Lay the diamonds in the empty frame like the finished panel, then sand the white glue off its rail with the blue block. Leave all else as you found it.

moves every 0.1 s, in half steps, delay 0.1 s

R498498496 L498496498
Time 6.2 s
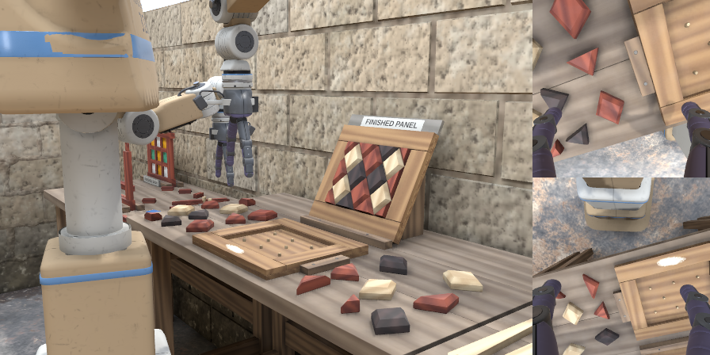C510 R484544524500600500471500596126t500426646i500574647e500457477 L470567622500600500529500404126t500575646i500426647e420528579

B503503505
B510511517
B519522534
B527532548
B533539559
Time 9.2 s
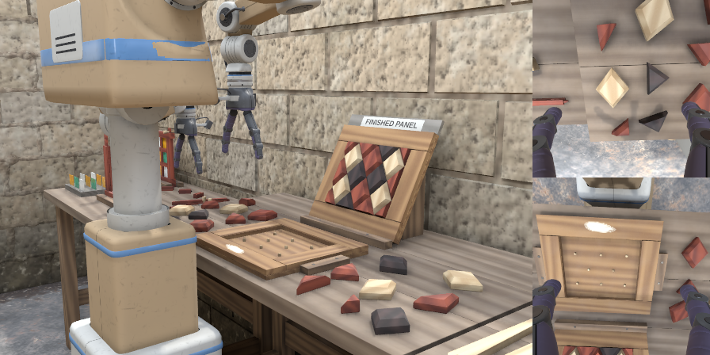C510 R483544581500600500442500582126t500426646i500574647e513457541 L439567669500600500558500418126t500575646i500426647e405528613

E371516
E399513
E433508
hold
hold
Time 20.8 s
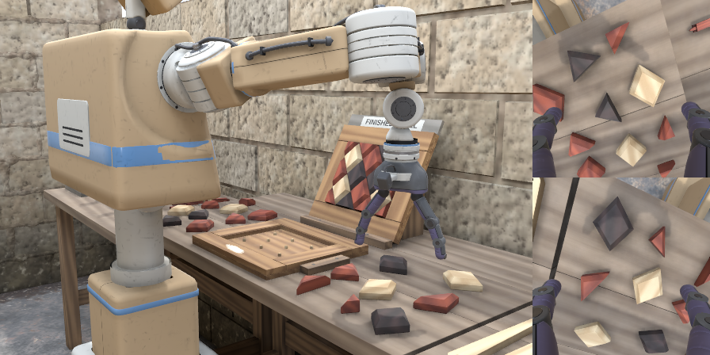C510 R555574484500600500419500558126t500426646i500574647e535492437 L434574659500600500474500597126t500575646i500426647e384492665

hold
R496496499499496502500t500504500i500496500 L504496505500496500500t500496500i500505500
R491496499495490504500t500512500i500488500 L514492512500488500500t500488500i500512500
R480496498484478508500t500512500e520474538 L537490531500472500500t500488500i500512500e540474502
R469502495476466513500t500510499i500490499e530460562 L561494553500454500500t500490500i500511500e566460497
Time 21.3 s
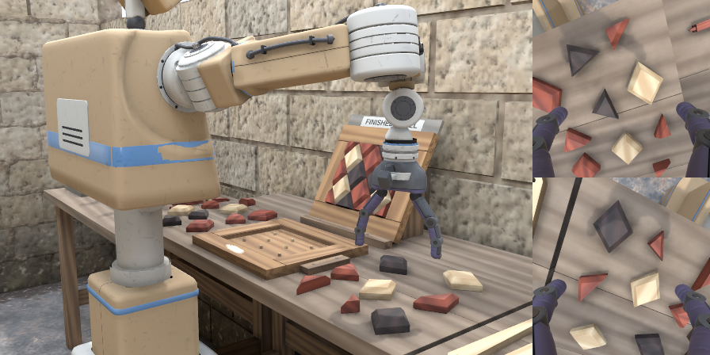C510 R552573484497600495414500551111t500436646i500563647e537490441 L438573662500600499465501594110t500564646i500437647e388490665

R462516495467456516500t500507500i500489500e537456590 L580510574503438500500t500493500i500511500e591468496
R457536495461450514500t500505500i500489500e543474613 L590534580503432500500t500495500i500511500e607500494
R456560493460452511500t500505500i500488500e542506625 L587562578503434500500t500495500i500511500e612536493
R460574494467458509500t500506500i500489500e535536617 L573582566503442500500t500494500i500511500
R472562495480472503500t500507500i500495500e520542583 L547570541502462497500t500493500i500504500
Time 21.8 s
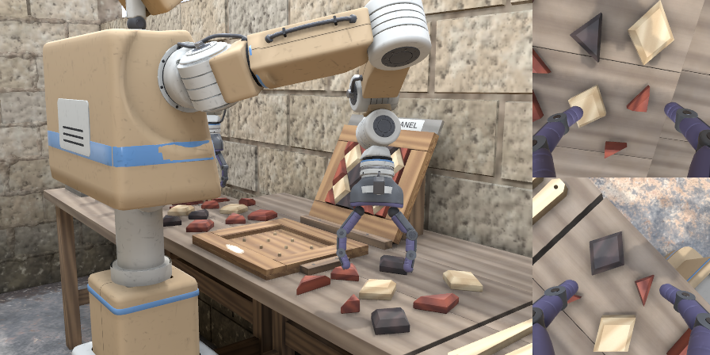C510 R543585481495592461401500512084t500446646i500547647e547488468 L460585682498600499420499560084t500554646i500453647e415492663

R485536497492486501500t500508500i500495500e508528547 L522542518502480497500t500492500i500504500
R491514496t500508500 L507518505t500492500i500503500
Rt500498500i500496500 Lt500502500i500504500
Rt500501500i500490499 Lt500499500i500510499
Rt500502500i500499500 Lt500498500i500501500
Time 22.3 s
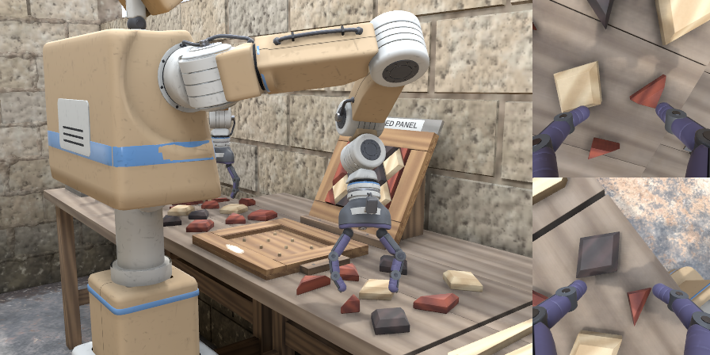C510 R541590481497590457400499506071t500452646i500540647e548491474 L463590684500600500415500553072t500548647i500460647e419497662

Rt500504500i500502500 Li500498500
R498498499498500499500t500503500 Lt500500499i500498500
L497498498t500498500i500498500
L496498499t500498500
Ri500501500
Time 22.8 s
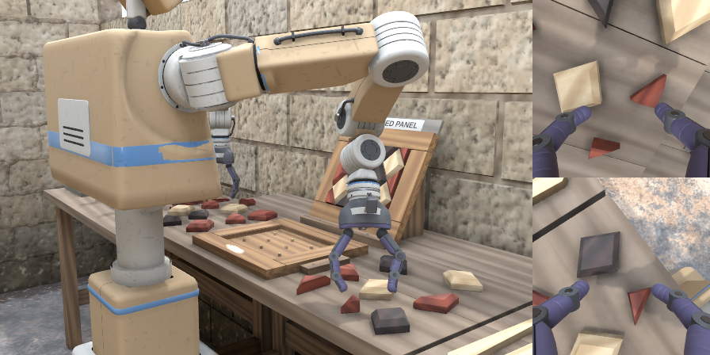C510 R541590481497590456400500506068t500457646i500541647e548491474 L463591684500600500415500553068t500543646i500459647e419497662

hold
hold
B500496500
B500484498
B500470496
B500465496
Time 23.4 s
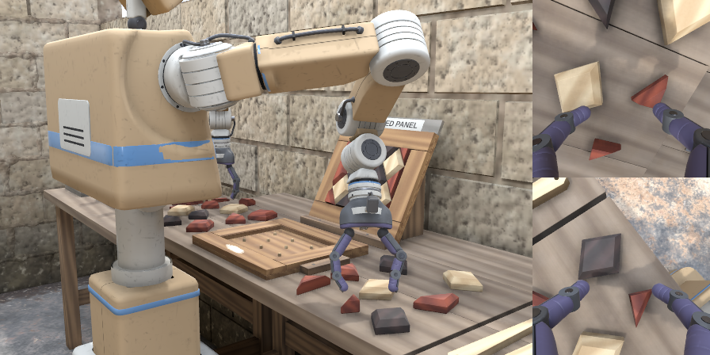C510 R542590478497590456400500506069t500457646i500542647e551491468 L465591682500600500415500553068t500543646i500458647e423497657

B500471497
hold
L490504508
hold
hold
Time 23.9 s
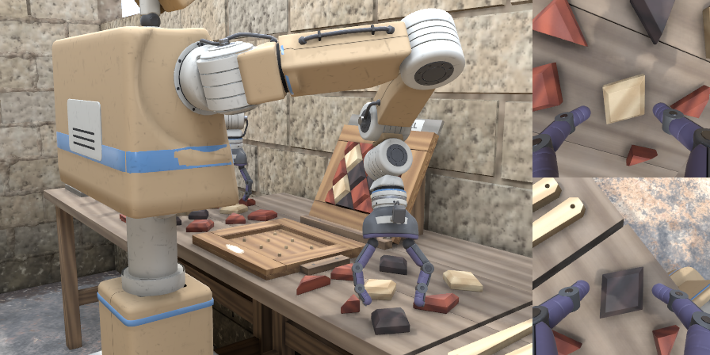C510 R548590469497590456400500507069t500457646i500542647e555491463 L472591673500600500416500554068t500543646i500458647e428497652

hold
hold
hold
hold
hold
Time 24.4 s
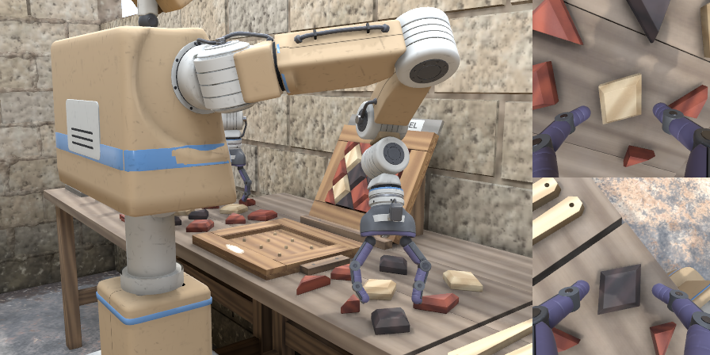C510 R548590469497590456400500507069t500457646i500542647e555491462 L472591673500600500416500554068t500543646i500458647e428497651

L497508498
L498520496
L498530496
L499534497500498500500
L499528497
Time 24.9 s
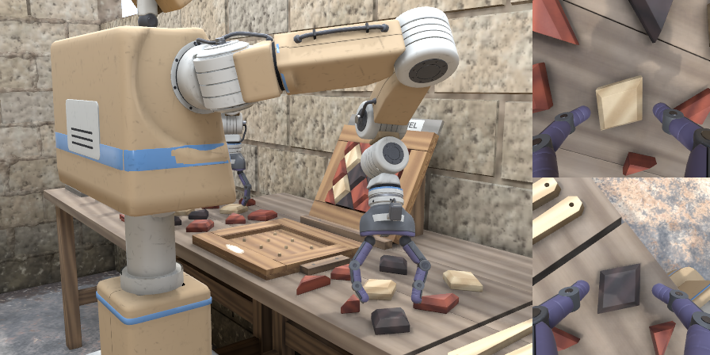C510 R548590469497590456400500507069t500457646i500542647e555491462 L472596673500600500416500554068t500543646i500458647e429501651

L498520496
hold
L498500499
hold
hold
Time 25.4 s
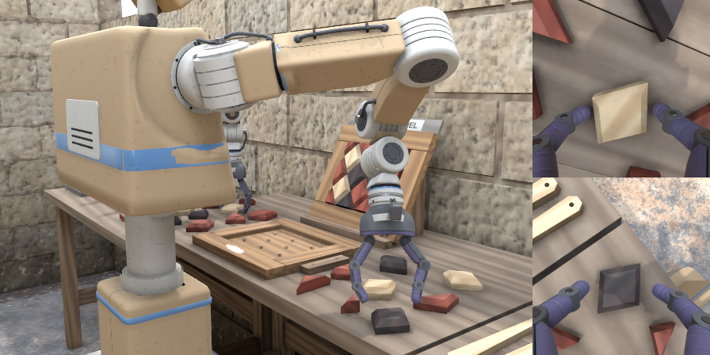C510 R548590469497590456400500507069t500457646i500542647e555491462 L472600673500600500415500553068t500543646i500458647e430503651

L498498496t500495500i500505500
hold
Lt500495500i500505500
Lt500495500i500505500
Lt500495500i500505500
Lt500495500i500505500
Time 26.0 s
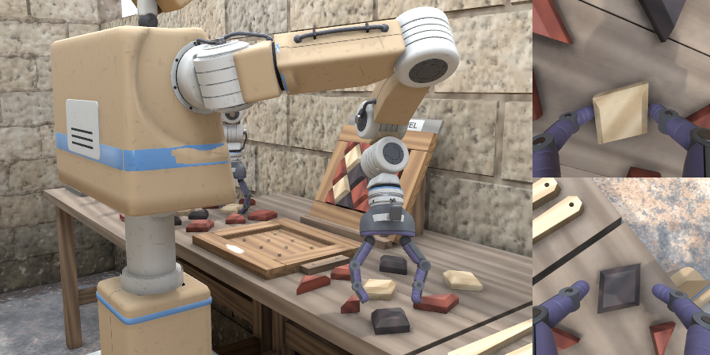C510 R548590469497590456400500507069t500457646i500542647e555491462 L472600673500600500415500553055t500536646i500464647e430503651

L497492498t500497499i500504499
L497484498t500494498i500510498
L499466497t500491498i500515497
L501450496
L503446485t500490498
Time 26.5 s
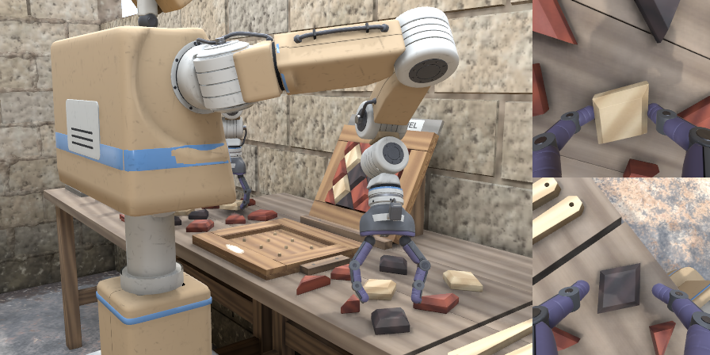C510 R548590469497590456400500507069t500457646i500542647e555491462 L472594672500600500415500553053t500535646i500466646e428499651

L510454468500498500500
L522470440500494500500
L534482412500490500500
L542490393500488500500e536492486
L546494384498488499500
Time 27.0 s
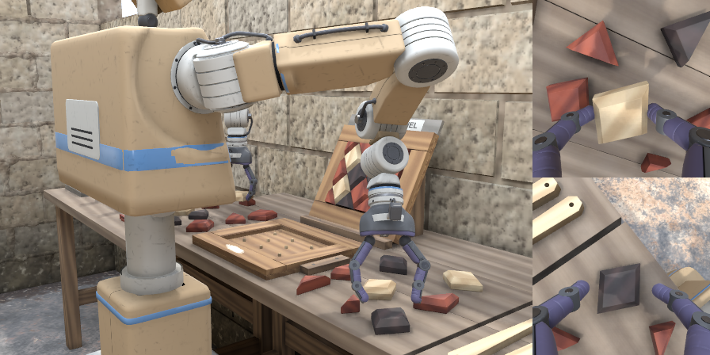C510 R548590469497590456400500507069t500457646i500542647e555491462 L480587655500600501412500548052t500534646i500466646e431495650

L546496384498488499500
L544500382498488499500e561502467
L544502382499488502500e572496459
L544504382499488502500e577502448
L547506382498488499500e574512442
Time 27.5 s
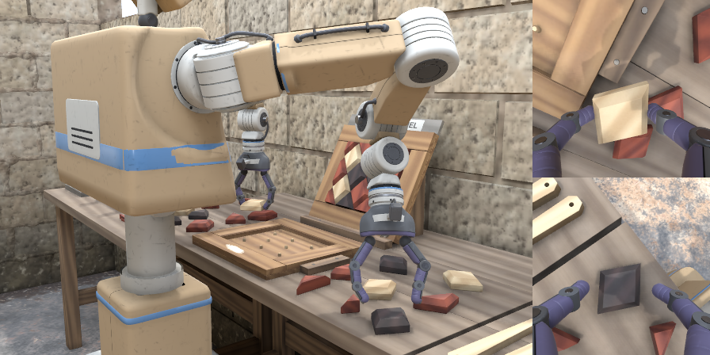C510 R548590469497590456400500507069t500457646i500542647e555491462 L492588624500600501408499538052t500534646i500466646e447495641

L545508385498488499500e571516439
L540508396498490499500e565508438
L534504412498492499500e555498438
L520504443500494500500e537502457
L508502471e519506476
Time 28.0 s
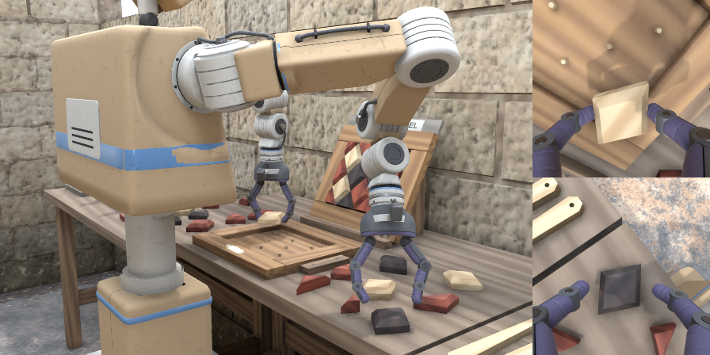C510 R548591469497590456400500507069t500457646i500542647e555491462 L502590600500600500405500530052t500534646i500466646e462496626

L500500490e507504493
Le503498499
hold
hold
hold
hold
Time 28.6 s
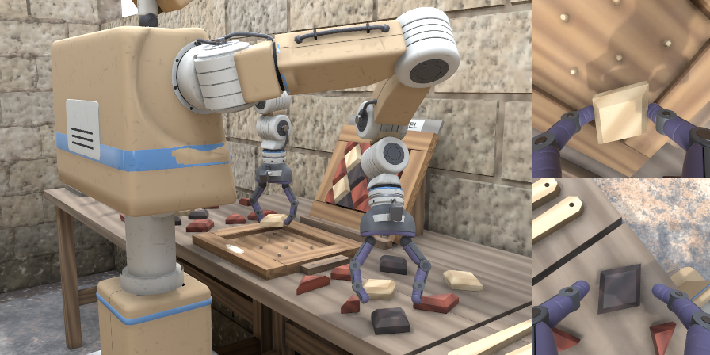C510 R548591469497590456400500507069t500457646i500542647e555491462 L503591598500600500405500530052t500534646i500466646e463497625

hold
L498498503
hold
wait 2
R497508501 L496508499
R499518502 L496520499
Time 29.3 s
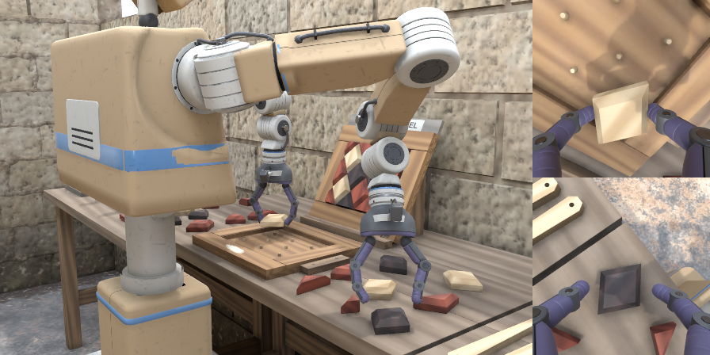C510 R548591469497590456400500507069t500457646i500542647e555492462 L503591599500600500405500530052t500534646i500466646e463497625

R499528502500502500500 L497524501
R497532501 L497524501
R497528501 L496520499
R497518501 L496514499
R497508501 L497504501
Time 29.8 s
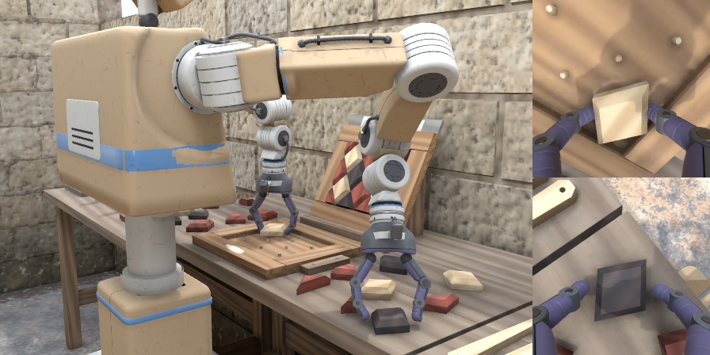C510 R548599469496590456400500508069t500457646i500542647e556497464 L503598599500600500405500530052t500534646i500466646e464501624

hold
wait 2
R497498501t500505500i500495500 Lt500495499i500507499
Lt500499500i500501500
R497498501t500505500i500495500 Lt500502500i500498500
Rt500505500i500495500 L497496501t500504500i500496500
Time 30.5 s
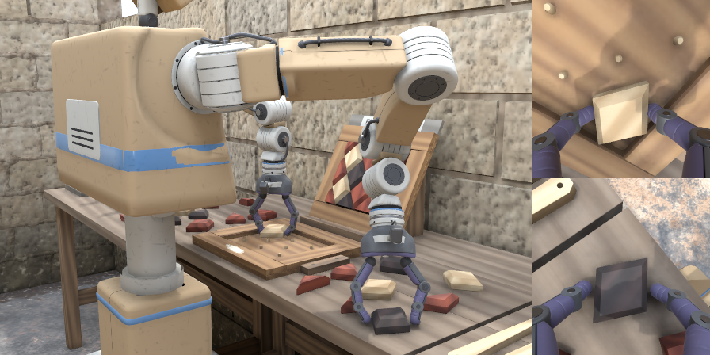C510 R548600469496590456400500508061t500461646i500538647e556498465 L503598599500600500405500530054t500536646i500465646e464502624

Rt500505500i500495500 L497492501t500506500i500494500
Rt500505500i500495500 L497484501
R497492501t500502499i500497499 L496468502i500497500
R497484501t500505499i500491499 L495454504500504500500t500503500i500499500
R496466499t500509498i500486497 L493456517498516499500t500501500
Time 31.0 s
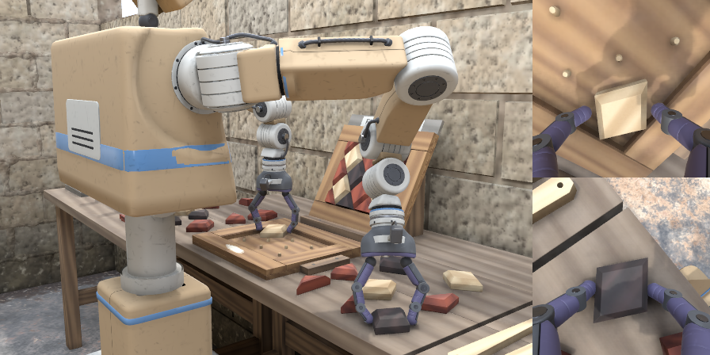C510 R548599469496590456400500508054t500465646i500535647e556497464 L503593599500600500405500530066t500542646i500459646e463498625

R496452502499498497500 L492466536500530500500t500499500
R490450515499490497500t500510498i500486497 L490478561500552500500t500499500
R483458532500478500500e498468535 L486486580500570500500e471468528
R469470563499456502500t500510498e493466588 L484492594500580500500
R456482589499436502500e483472631 L483496595500582500500
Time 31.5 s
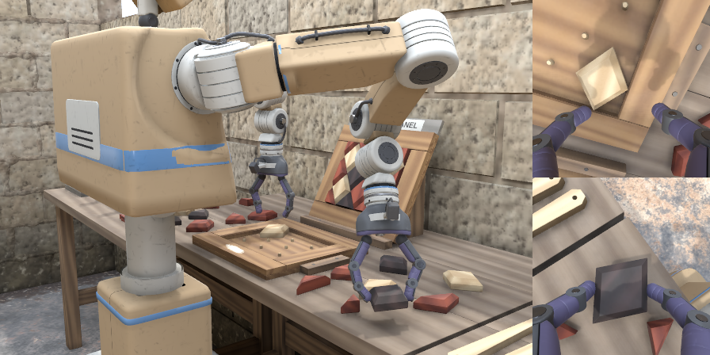C510 R546589474502590457400501496052t500465646i500534646e555488472 L501587613500600500426500568066t500542646i500459646e456490633

R446488606500422500500e465482653 L482502597500586500500
R443490614500416500500e444482656 L484504594500586500500e480506522
R441492617500412500500e427488649 L484504594501586498500e477522526
R441492617500412500500e411480633 L483506592501584498500e480526522
R442496616500414500500e408484609 L484508584503576499500e489526512
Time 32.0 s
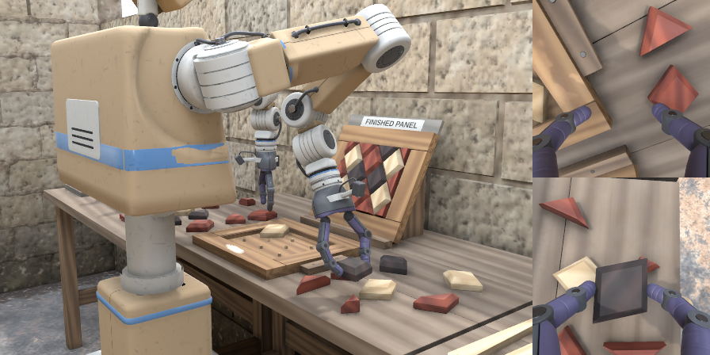C510 R534587503532590469429500429052t500465646i500534646e538484512 L497588639500600499495501600066t500542646i500459646e448491639

R445498615502412501500e413492584 L489506570503564499500e494526505
R445500615502410501500 L491506545502544501500e503522502
R446502614502412501500e449514543 L495502521502524501500e507514497
R447504612502414501500e485540521
R449504613502412501500e503554509 L501496498
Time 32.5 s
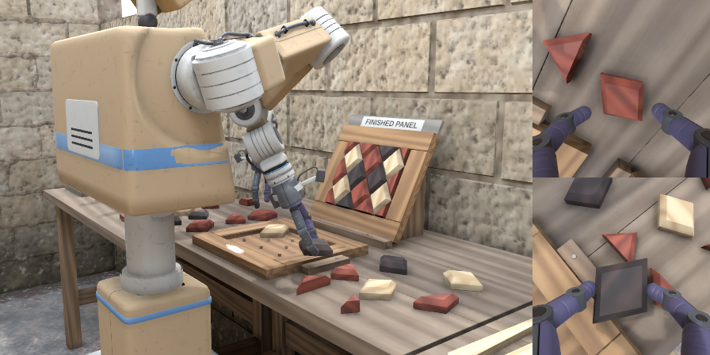C510 R519587536544590501503500400052t500465646i500534646e521486528 L495590653500600499536501593066t500542646i500459646e448495641

R451504614502412501500e508542503 L499496497
R451504617503412499500e507526500
R451504617503412499500e511514495
R455502615503412499500e518518491
R461502602503422499500e525530488
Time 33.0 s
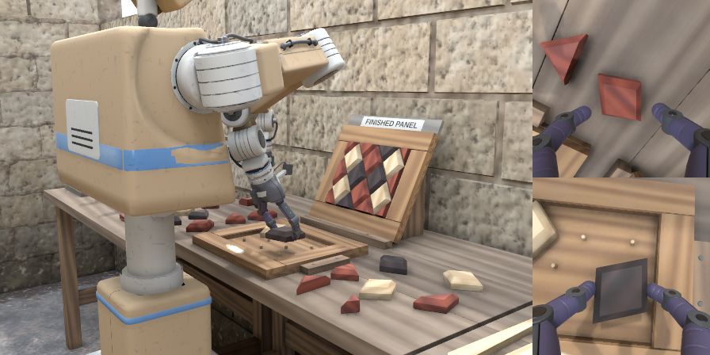C510 R505589568530590531574499432052t500465646i500534646e522493529 L495590653500600500536500593066t500542646i500459646e447495641

R467502587503434502500
R481500555503456502500
R492498529503476502500
R499498509502490501500
hold
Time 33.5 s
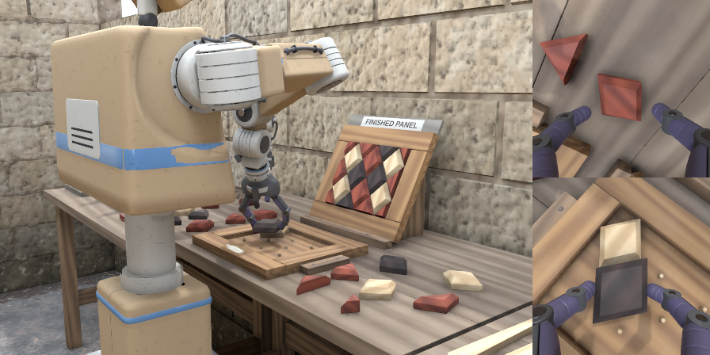C510 R498590585513590541595500470052t500465646i500534646e524496527 L495590653500600500536500593066t500542646i500459646e447495641

hold
hold
hold
hold
R501498496 L499496494
R502498494 L498496492
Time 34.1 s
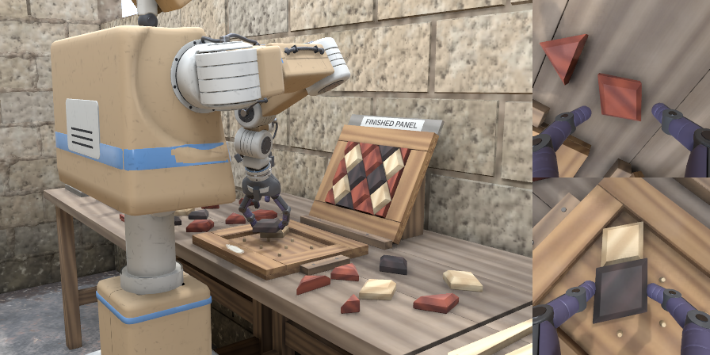C510 R498590585513590542595500470052t500465646i500534646e524496527 L495590653500600500536500593066t500542646i500459646e448495641

L500496493
hold
hold
R499508497 L497508498t500501500i500499500
R497520498e501528498 L497520498
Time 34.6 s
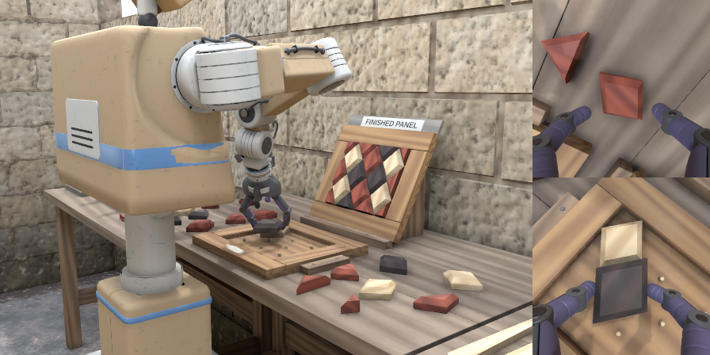C510 R499591584513590542595500470052t500465646i500534646e525497527 L495591652500600500536500593066t500542646i500459646e448496641

R497524498e504536498 L498532499
R499524497e505534496 L498536499500502500500i500499500
R499518497e504522498 L498528496
R498514496e501518498 L496520495501500498500
L498508496
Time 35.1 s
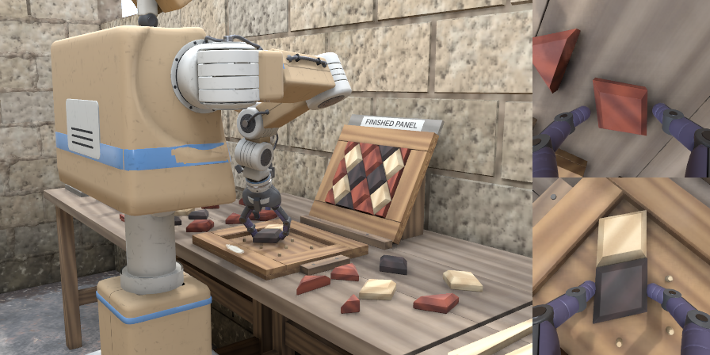C510 R498597585513590542595500470052t500465646i500534646e525504527 L495599652500600500537500593068t500542646i500458646e449501640

hold
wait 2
Rt500505499i500493499 L498498499t500495500i500505500
Rt500501500i500499500
R499496497t500498500i500502500 L499498497t500495500i500505500
R499494497t500496500i500504500 Lt500495500i500505500
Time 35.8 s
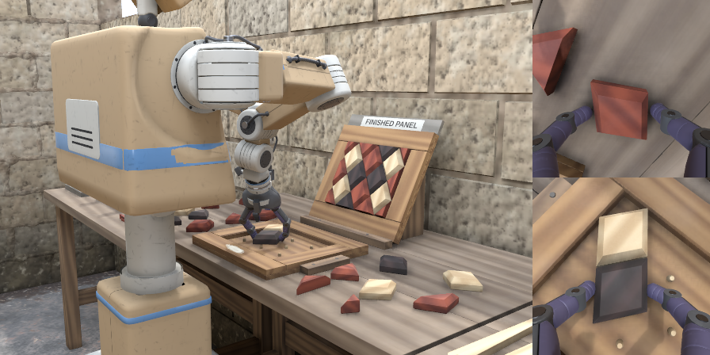C510 R498597585513590542595500470054t500464646i500535646e525504527 L495600653500600500536500593060t500538646i500462646e449502640

R499490497t500494500i500506500 Lt500495500i500505500
R499486497 Lt500495500i500505500
R501472496t500498500i500503500 L498490496t500498500
R505458493500504500500 L497482498t500495499i500509499
R521456483497516501500 L499462497t500491498i500514497
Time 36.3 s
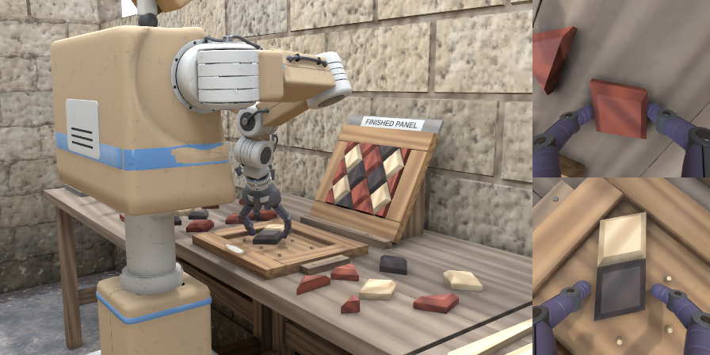C510 R499593584513590542595500470066t500459646i500541646e526500526 L495599652500600500536500593054t500535646i500464647e449501640

R541466468492534504500 L499448494
R574476449487556508500 L502444482t500490498i500515497
R598488431483574510500 L506454463499496502500
R612494422483584515500e539482464 L516470431499490502500e510490492
R620496417483590518500e543478455 L525482400500488500500e526494477
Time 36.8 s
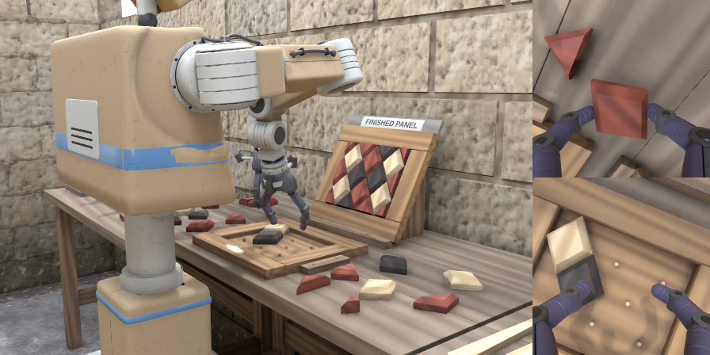C510 R517587572522595524572501430066t500459646i500541646e534495519 L497588648500600500534500594052t500534646i500465646e448494640

R620498417486590520500 L530490382502486501500
R621502416491590520500e552502434 L534494373500484500500
R622508414494590523500e548500431 L532502369499484502500
R621506416499588523500 L531504366497484501500
R607506425504578519500 L531506371498482499500
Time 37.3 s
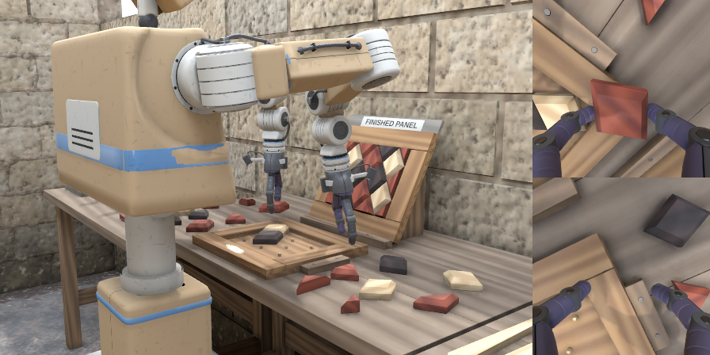C510 R549588550511599500496500400066t500459646i500541646e547494501 L505588616500600500521500598052t500534646i500465646e460495628

R590508436504566515500 L530506372500482500500e557510420
R559504456503546509500 L527508383500486500500e553502415
R529502476501524506500 L524506402498488499500
R507500493 L513504439498492499500
L503502471498496499500
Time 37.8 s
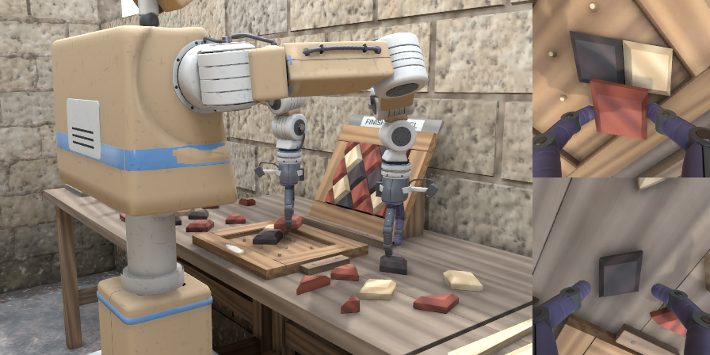C510 R566590538499600500454500411066t500459646i500541646e552497491 L513590586500600500508500600052t500534646i500465646e471498610

L500500490
hold
hold
hold
hold
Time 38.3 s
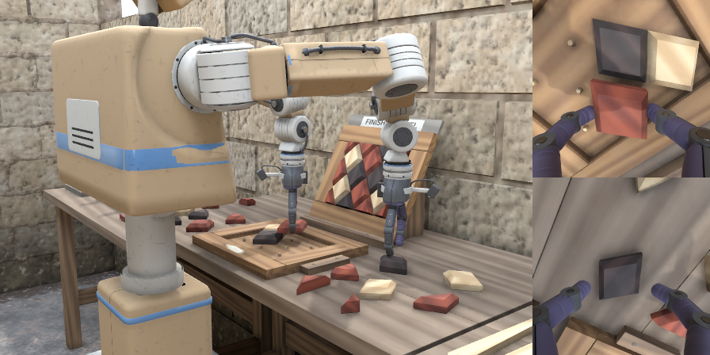C510 R566590538500600500455500411066t500459646i500541646e552497491 L514590584500600499507501600052t500534646i500465646e471498609

hold
R493496503 L494498505
R492494504
L495498504
hold
hold
